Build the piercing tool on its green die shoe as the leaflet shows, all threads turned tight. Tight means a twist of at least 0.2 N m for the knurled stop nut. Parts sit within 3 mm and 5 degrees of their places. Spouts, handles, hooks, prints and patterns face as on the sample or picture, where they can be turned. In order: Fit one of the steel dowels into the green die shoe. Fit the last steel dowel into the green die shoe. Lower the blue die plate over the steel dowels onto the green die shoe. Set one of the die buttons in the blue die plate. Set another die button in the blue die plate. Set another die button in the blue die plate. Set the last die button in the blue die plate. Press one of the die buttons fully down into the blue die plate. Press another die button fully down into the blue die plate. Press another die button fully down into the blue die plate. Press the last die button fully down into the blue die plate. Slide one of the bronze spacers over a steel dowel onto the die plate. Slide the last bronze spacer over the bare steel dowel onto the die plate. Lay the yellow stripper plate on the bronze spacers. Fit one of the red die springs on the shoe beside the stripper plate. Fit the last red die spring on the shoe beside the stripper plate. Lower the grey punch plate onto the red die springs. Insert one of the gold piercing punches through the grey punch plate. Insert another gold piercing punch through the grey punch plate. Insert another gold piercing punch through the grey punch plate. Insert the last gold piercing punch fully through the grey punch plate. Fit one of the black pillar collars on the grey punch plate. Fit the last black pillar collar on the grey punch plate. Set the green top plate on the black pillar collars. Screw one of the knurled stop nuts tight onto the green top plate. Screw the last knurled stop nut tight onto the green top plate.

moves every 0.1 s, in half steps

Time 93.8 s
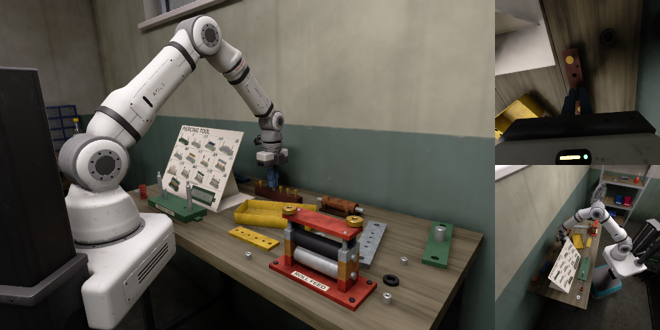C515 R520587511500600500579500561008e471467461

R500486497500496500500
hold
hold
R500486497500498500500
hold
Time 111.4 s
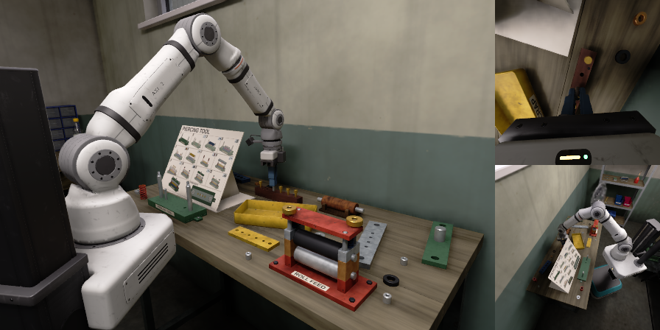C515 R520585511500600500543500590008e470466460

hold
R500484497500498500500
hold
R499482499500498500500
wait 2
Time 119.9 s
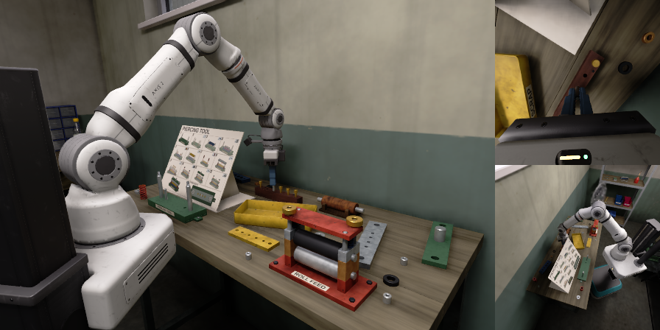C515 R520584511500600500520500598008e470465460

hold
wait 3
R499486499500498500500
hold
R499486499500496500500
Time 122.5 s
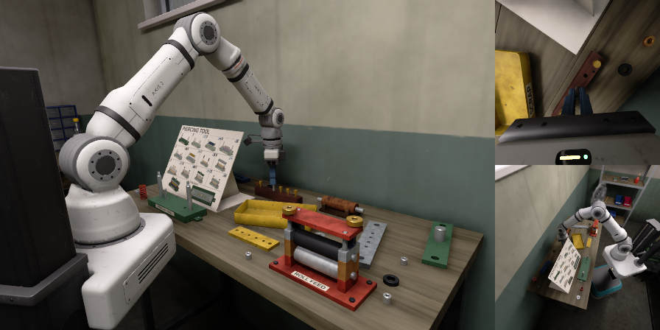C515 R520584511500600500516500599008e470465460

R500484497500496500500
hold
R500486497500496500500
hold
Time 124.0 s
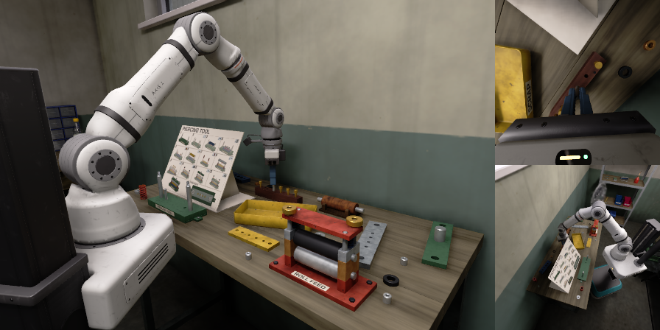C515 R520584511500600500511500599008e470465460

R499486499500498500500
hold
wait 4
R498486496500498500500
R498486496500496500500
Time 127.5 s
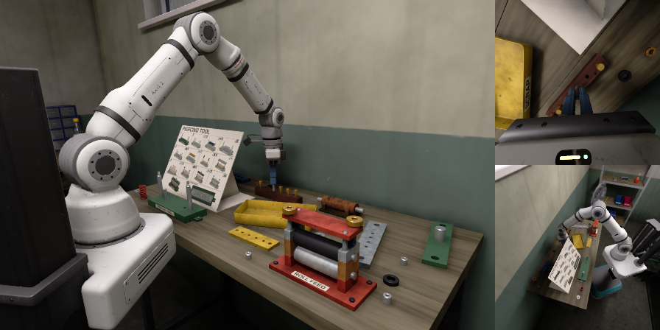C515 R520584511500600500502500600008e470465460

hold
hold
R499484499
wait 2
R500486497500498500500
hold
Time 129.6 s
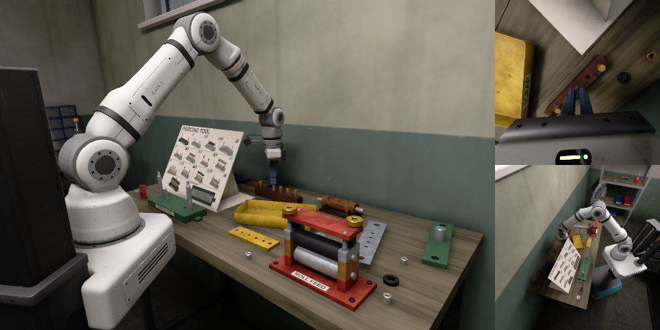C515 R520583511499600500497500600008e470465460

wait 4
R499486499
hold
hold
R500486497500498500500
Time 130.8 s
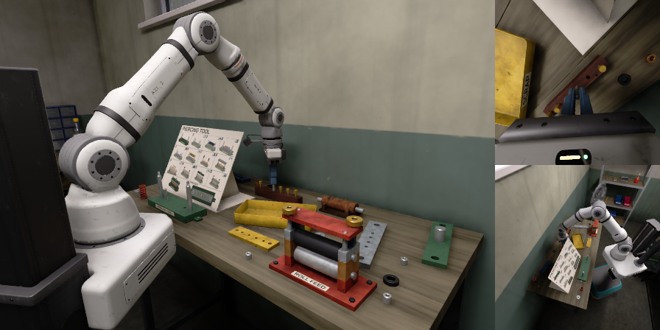C515 R520583511500600500494500600008e470465460

R500488497500496500500
hold
hold
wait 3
R499488499499498499500
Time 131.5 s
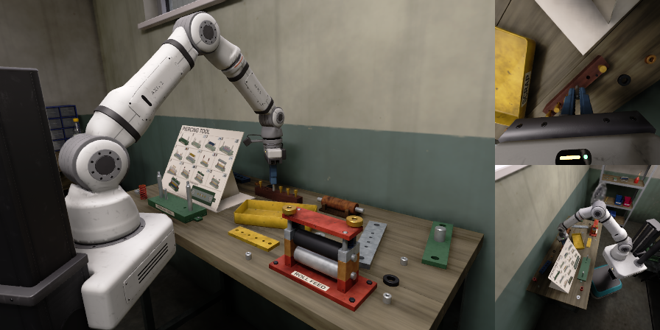C515 R520583511500600500493500600008e470465460

R499486499499496499500
R499486499500496500500
R499486499500496500500
R499486499500496500500
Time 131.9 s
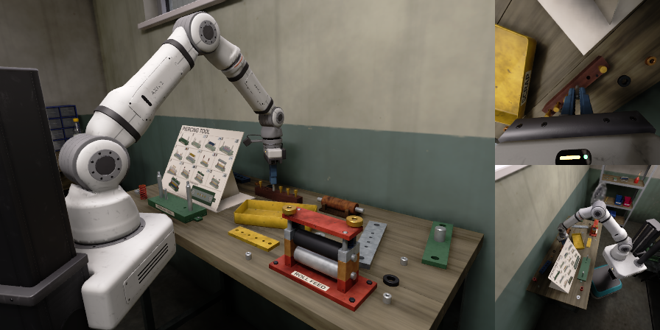C515 R520583511500600500490500600008e470465460

R499486499500496500500
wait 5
R499486499500498500500
hold
R500486497500496500500
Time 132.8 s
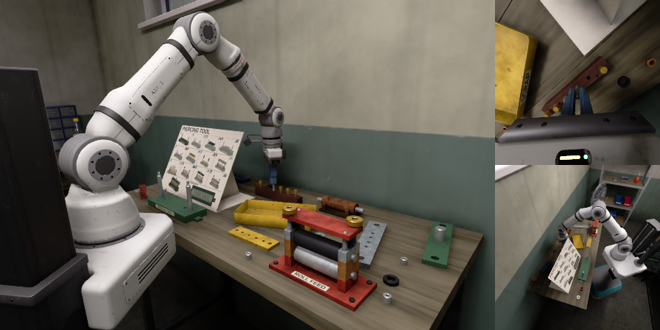C515 R520583511500600500489500599008e470465460

hold
hold
R499486499500496500500
hold
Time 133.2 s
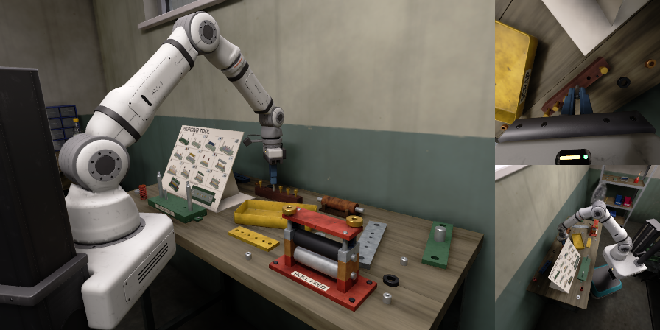C515 R520583511500600500486500599008e470465460

hold
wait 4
R500486497
R500486497500498500500
hold
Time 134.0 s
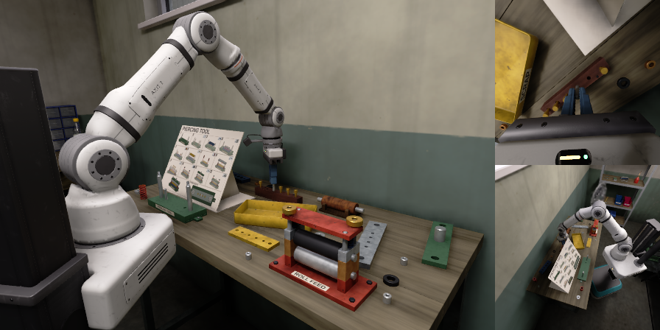C515 R520583511500600500486500599008e470465460

R499484499500496500500
hold
hold
hold
hold
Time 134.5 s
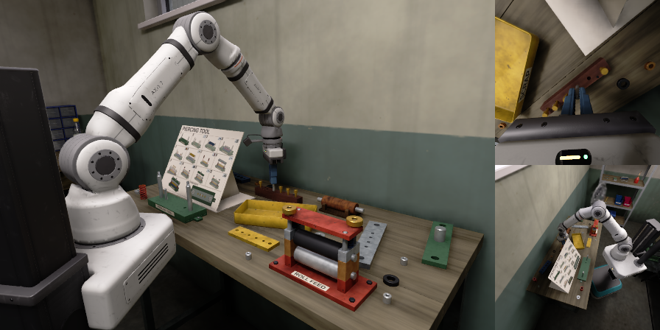C515 R520583511499600500484500599008e470465460

hold
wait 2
R500486497499498499500
hold
R500486497500498500500
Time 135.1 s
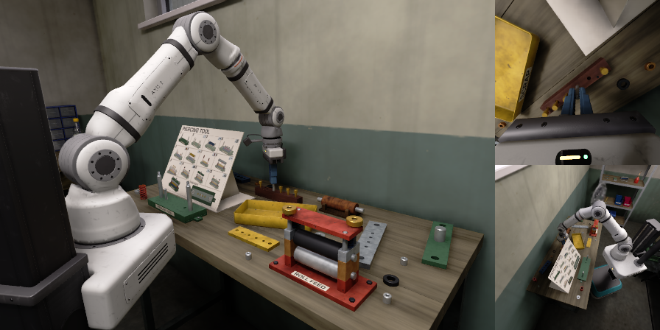C515 R520583511500600500483500599008e470465460

R500486497500496500500
hold
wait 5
R499486499
R499484499500498500500
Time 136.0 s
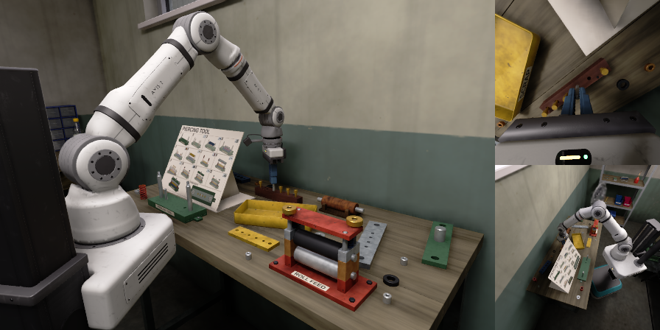C515 R520583511500600500482500598008e470465460

hold
hold
R499484499500498500500
hold
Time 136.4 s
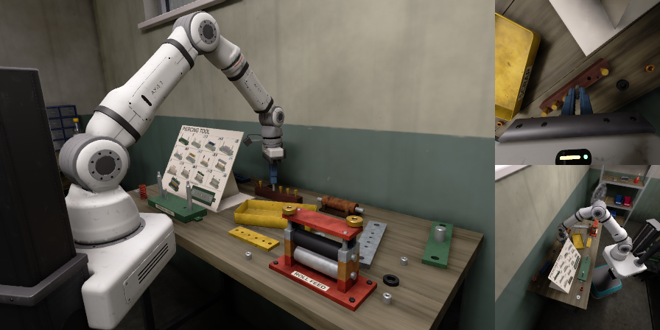C515 R520583511499600500481500598008e470465460

hold
R499482499
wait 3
R499484499499498499500
hold
R500484497501498499500
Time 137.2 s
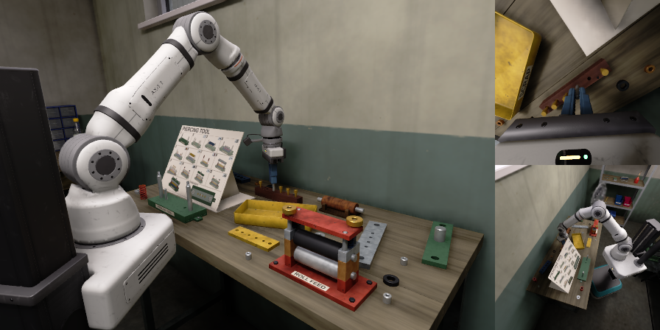C515 R520583511500600500480500598008e470465460

R500484497501498499500
hold
R499484499500498500500
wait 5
R499484499500498500500
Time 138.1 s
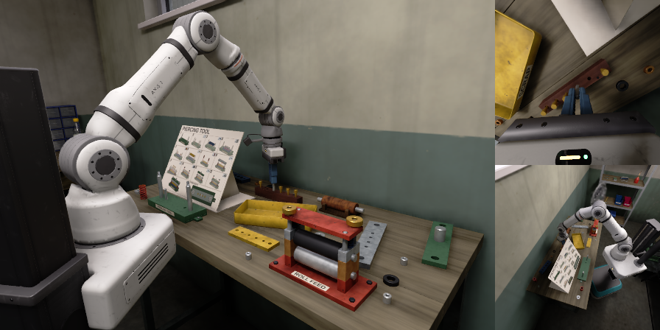C515 R520583511500600500479500598008e470465460

hold
hold
R498484496499498499500
hold
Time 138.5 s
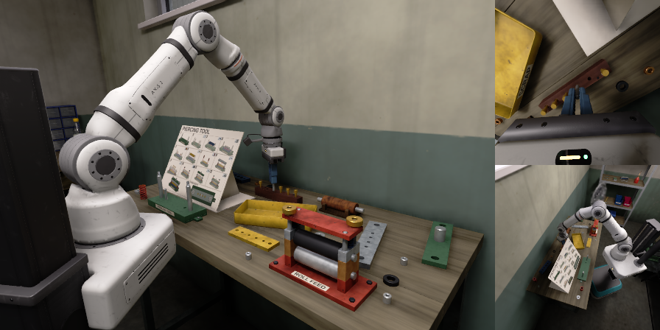C515 R520583511500600500477500597008e470465460

R499484499500498500500
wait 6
R498484496
R498482496500498500500
hold
hold
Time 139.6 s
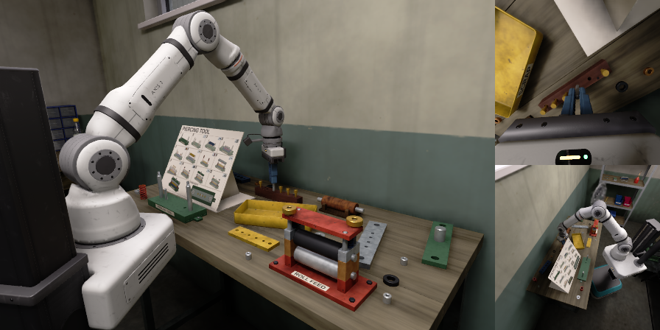C515 R520582511500600500476500597008e470464459

hold
hold
hold
hold
hold
hold
R499482499
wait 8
R499482499
hold
hold
hold
R499482499501498499500
hold
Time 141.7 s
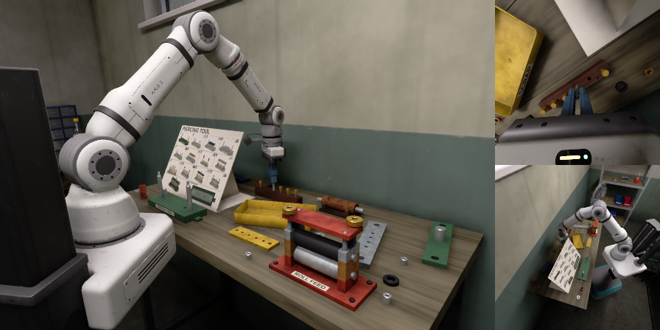C515 R520582511500600500475500597008e470464459

hold
hold
R500482497500498500500
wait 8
R499482499
hold
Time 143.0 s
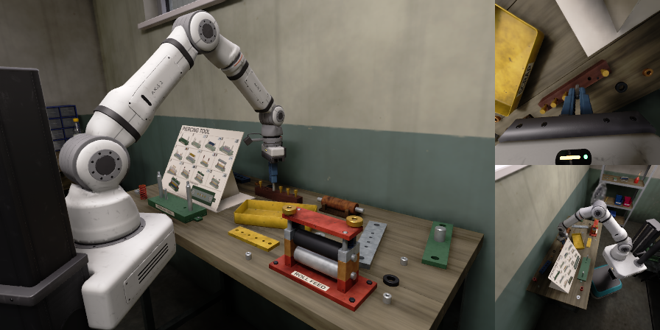C515 R520582511499600500475500597008e470464459

hold
hold
hold
hold
hold
hold
hold
R497482497
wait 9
R500482497
hold
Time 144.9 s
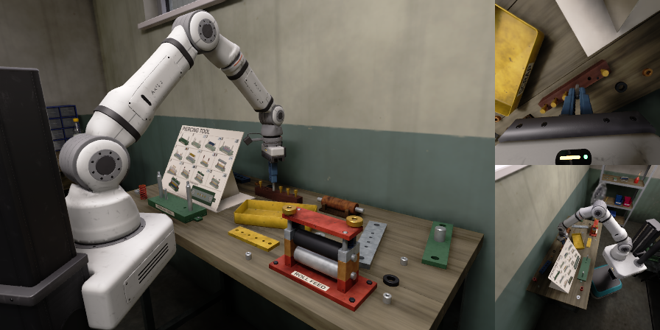C515 R520582511499600500475500597008e470464459

hold
hold
hold
hold
hold
hold
hold
hold
hold
R499482499
hold
hold
R497480497
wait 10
R500482497
hold
hold
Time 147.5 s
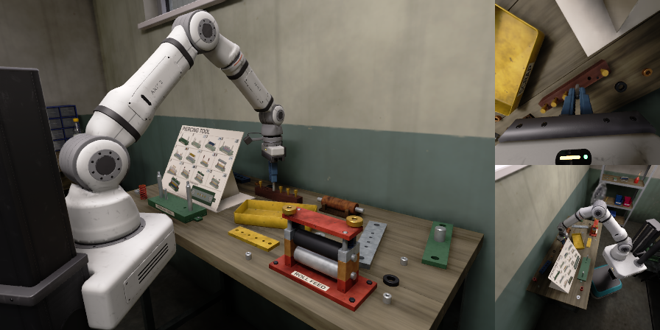C515 R520581511499600500475500597008e470464459

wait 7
R499482499
hold
hold
R496500496
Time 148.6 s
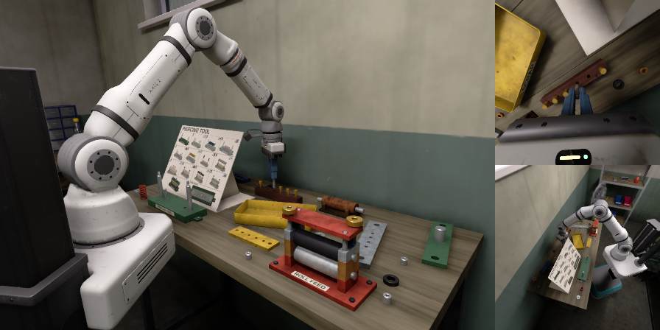C515 R520578511500600501474499597008e469463458

hold
hold
hold
hold
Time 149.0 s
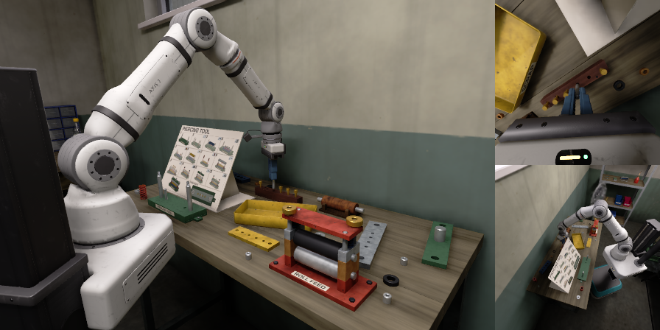C515 R520579511500600500474500597008e469463459

hold
hold
hold
R493478502
R485456508500502500500
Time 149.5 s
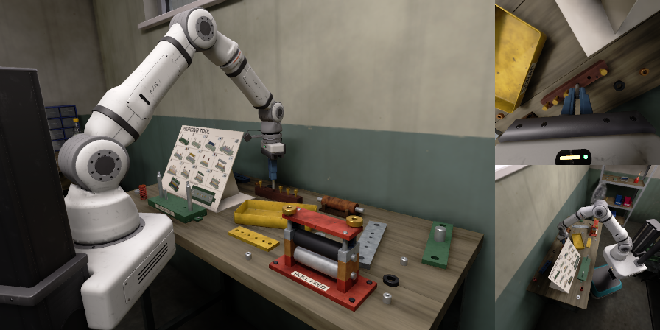C515 R520578511499600500474500597008e468462458

R476430514499510499500
R471412517499518499500
R467402518500524500500
R464398518500526500500
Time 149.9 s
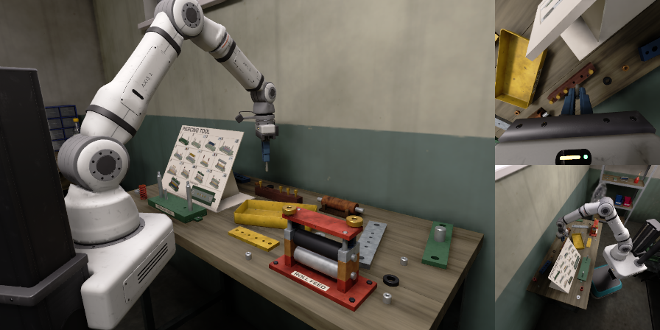C515 R514561514500600500486500599008e460455454

R462398520500526500500
R461400518500528500500
R458402516500528500500
R452404513500528500500
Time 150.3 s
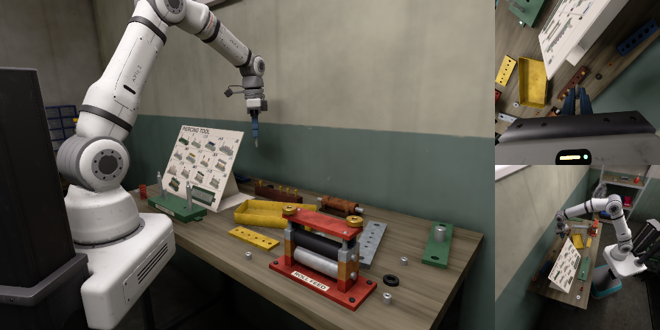C515 R505539518500600500507500600008e451448449

R442408509500530500500
R435416502500530500500
R422436490499530501500
R412462481500528503500
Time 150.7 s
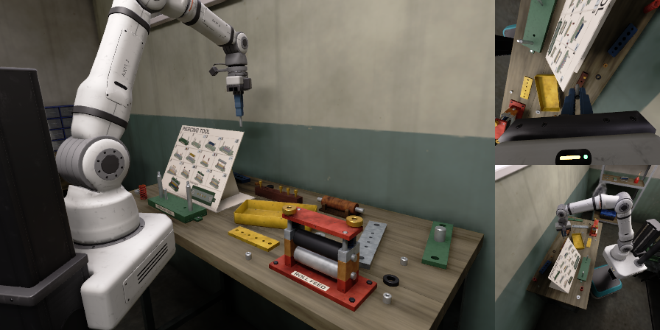C515 R491522518500600500529500596008e441442443

R408498469501528501500
R412528459500530500500
R423554453500530500500
R433568454500530500500
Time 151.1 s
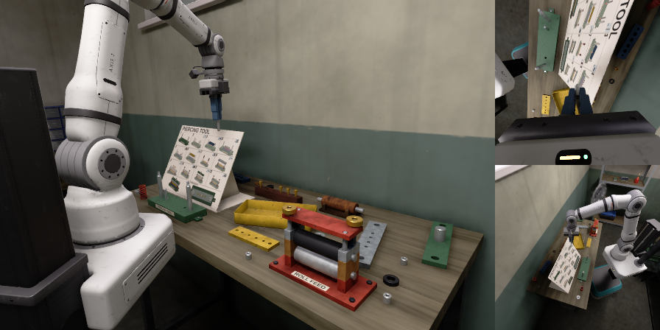C515 R472526510501600500549499587008e431437433

R440576455499530501500
R446580455499528501500
R449584455500528500500
R452586455500528500500
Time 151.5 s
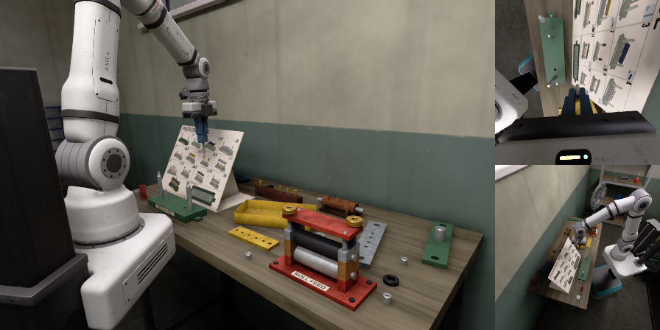C515 R460544501500600500567500575008e428435429

R455586455500526500500
R457588458500526500500
R459590459500524500500
R460588460501522501500
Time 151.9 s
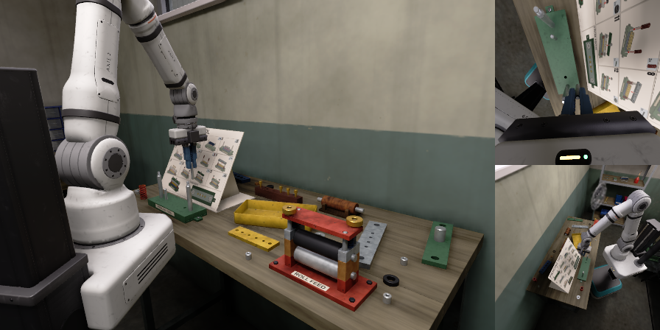C515 R451563492500600500580500560008e428436433

R466582463501518501500
R472570468500514500500
R482552481
R491536492
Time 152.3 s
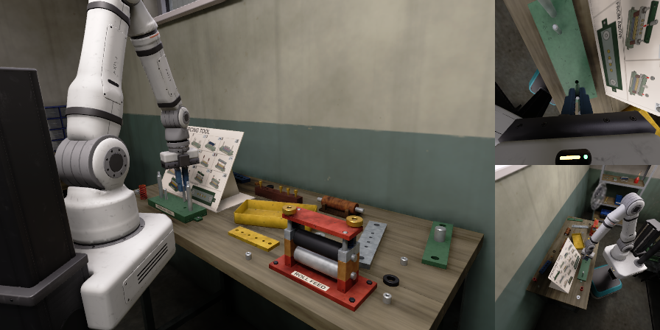C515 R445579485500600500586500552008e430439441

R497518497
hold
hold
hold
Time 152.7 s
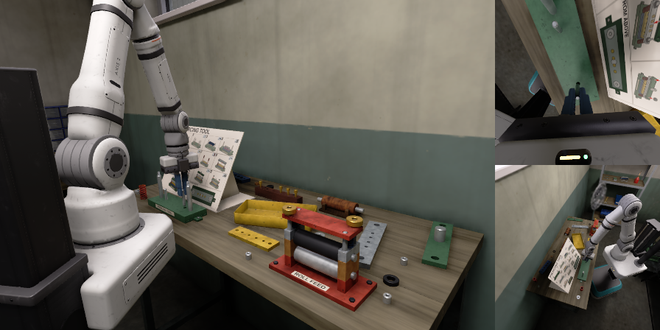C515 R445581485500600500586500552008e430440444

hold
R501502501
R501504501
R501508501
R500510500
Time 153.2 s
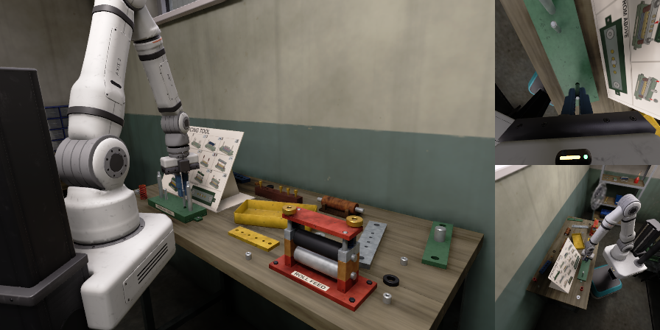C515 R445582485500600500586500552008e431441445

R500512500
R500514500
R500514500
R500520500
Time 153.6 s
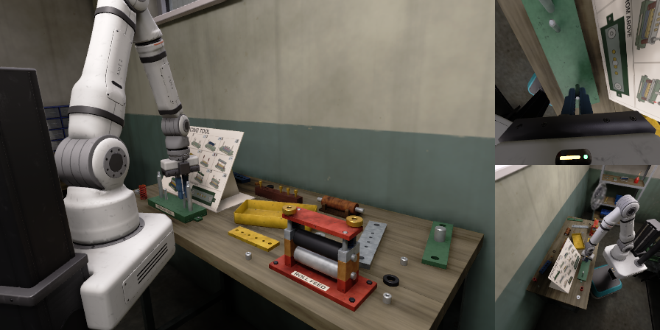C515 R445584485500600500586500552008e432442447

R500522500
R500522500
R500526500
R500528500
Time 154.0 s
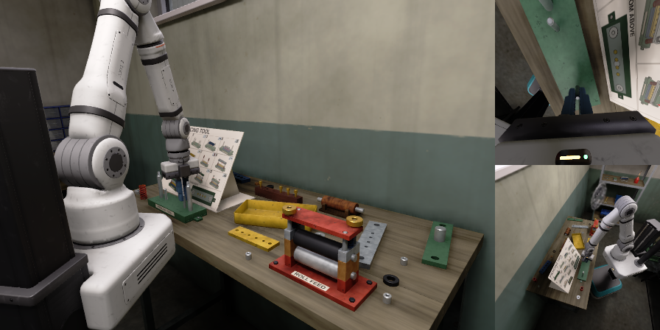C515 R445586485500600500586500552008e432443449

R499528499
R500528500
R500528500
R500530500
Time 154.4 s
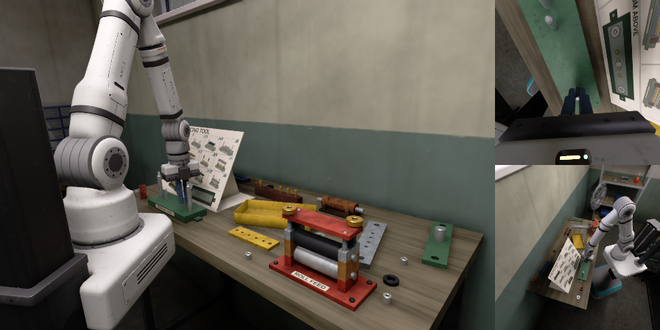C515 R445588485500600500586500552008e433444451

hold
R500522500
R500510500
R500500500
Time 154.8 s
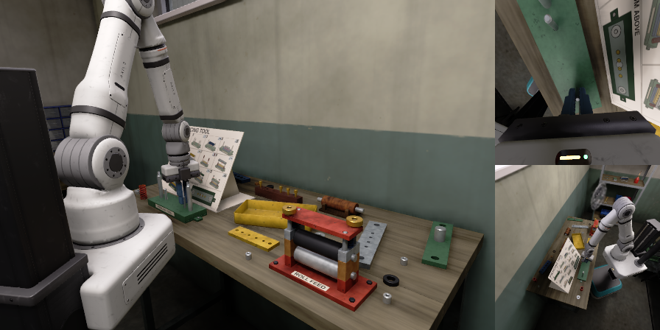C515 R445588485500600500586500552008e433444451

R499496499
hold
hold
R500500500500500500500
hold
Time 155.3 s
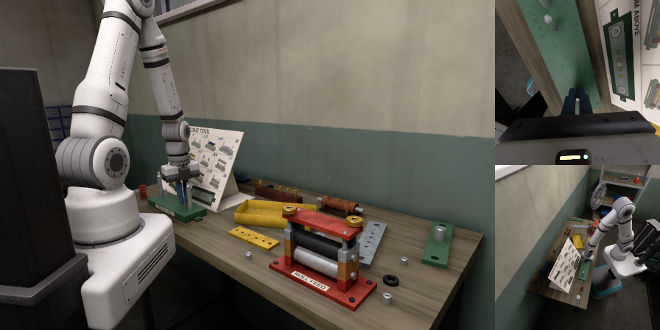C515 R445588485500600500586500552008e433444451

hold
hold
R500500500500500500540
R500500500500500500540
R500500500500500500540
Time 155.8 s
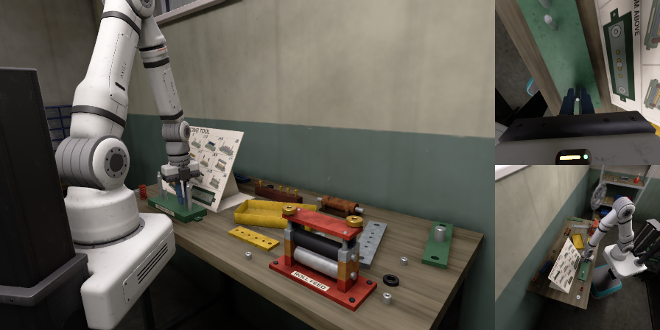C515 R445588485500600500586500552016e433444451

R500500500500500500540
R500500500500500500540
R499500499500500500540
R499500499500500500537
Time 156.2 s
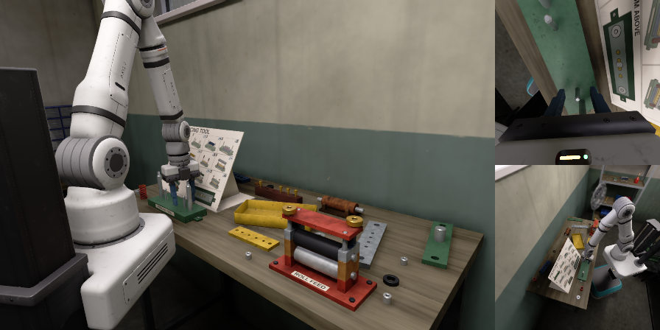C515 R445588485500600500586500552052e433444451

hold
hold
hold
hold
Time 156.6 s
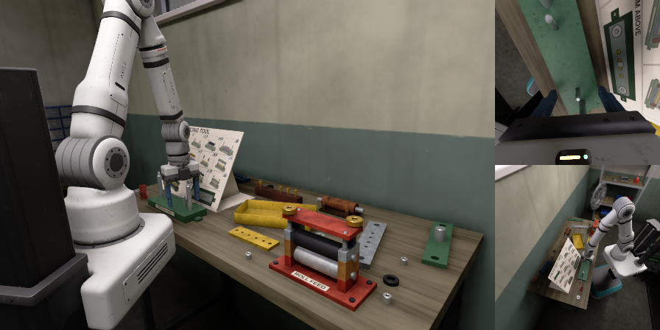C515 R445588485500600500586500552080e433444451

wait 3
R500498500
R500482500
R501462501
R504436504
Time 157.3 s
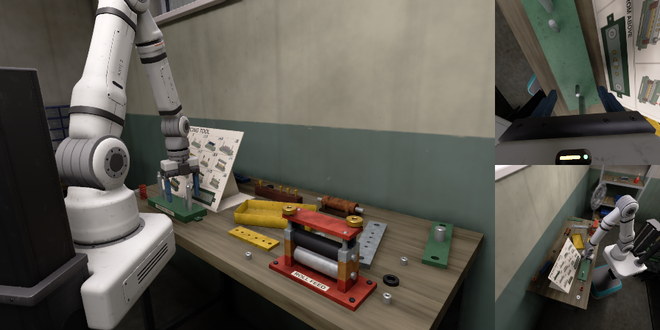C515 R445583485500600500586500552080e432442447

R509416511
R515406525
R523404540
R529406551
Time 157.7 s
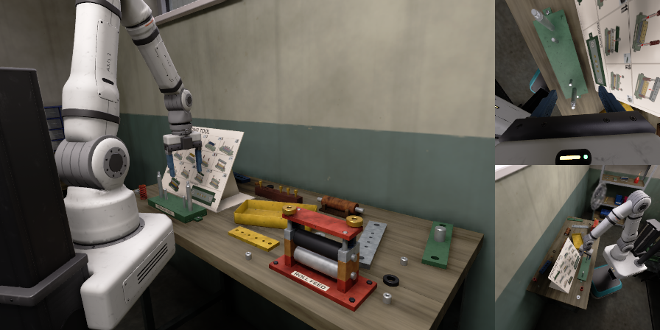C515 R449562492500600501585500552080e427436433

R535410557
R538414562
R539418567
R539422569500498500500
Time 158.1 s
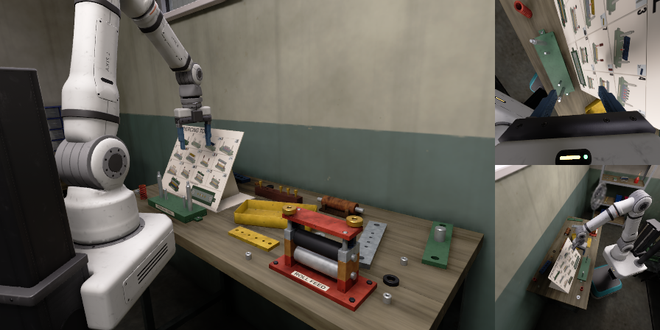C515 R456544505500600500585500552080e427436431

R541426574
R542432578
R547438582
R548448586
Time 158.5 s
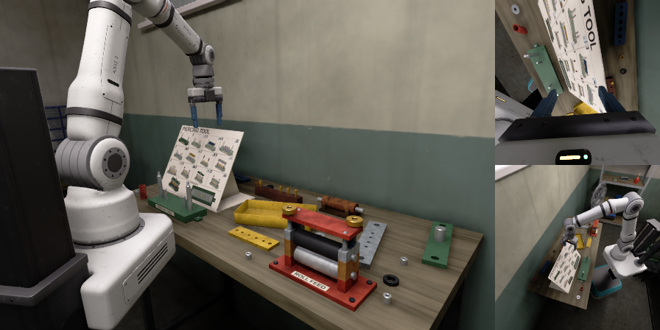C515 R466529522500600500585500553080e431439439

R550460590500498500500
R550480596
R549502597
R543530595
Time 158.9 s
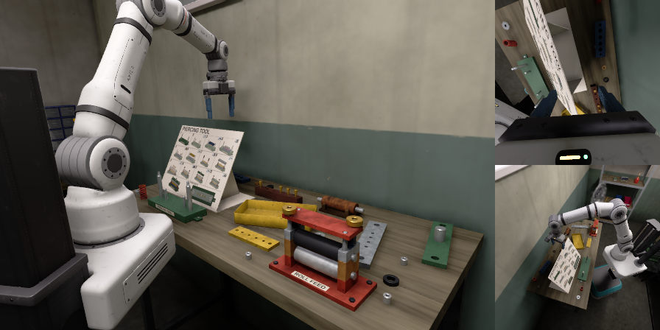C515 R476526542500600500584501554080e439448456

R537552589
R528574578
R521588569501498499500
R513596559
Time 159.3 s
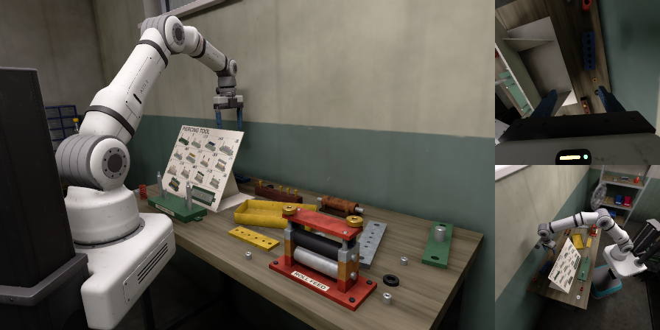C515 R482542558500600500584500554080e446462473

R506600552
R503602547
R500604544
R499604540
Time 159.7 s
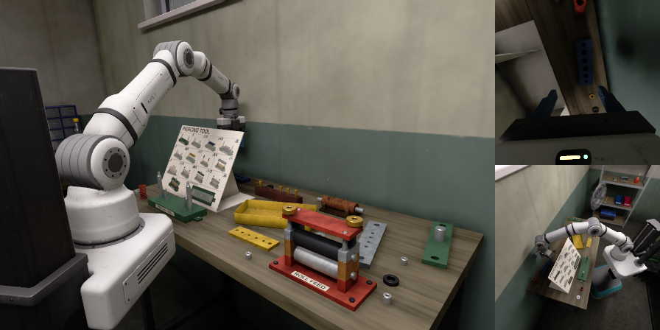C515 R482564569500600500584500554080e449477485

R498604537500498500500
R498592534
R498578528
R498554520
